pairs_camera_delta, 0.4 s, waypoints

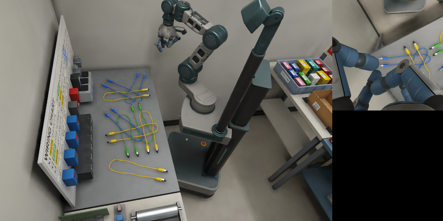R -3 -375 1340, -9 63 77, -88 31 -36, 42, tips 0 -31 128, -24 0 119, 0 30 157, -31 0 158. Base. Camera 1916, 10 -63 -77

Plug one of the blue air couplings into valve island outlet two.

position x=+2 y=+0 z=-1 rotation rx=+0.0 ry=-0.1 rz=+0.1 grip=+1 thumb thumb_x=+0 thumb_y=+0 thumb_z=+0 index index_x=+0 index_y=+0 index_z=-6 middle middle_x=+0 middle_y=+0 middle_z=+0 ring ring_x=+0 ring_y=+0 ring_z=+0 | base forward=+13 left=+0 turn_left=+2.6
